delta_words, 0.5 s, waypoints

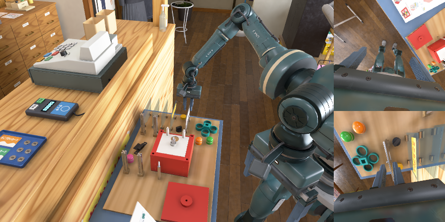R 109 743 996, 1 100 -2, -98 1 22, 18. L 205 428 296, 0 100 0, -42 0 91, 110. Base. Camera 876, 0 61 79, 100 -1 0

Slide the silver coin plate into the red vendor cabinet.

R right 1 down 12 away 5 tipaway 0 L right 0 B500500500
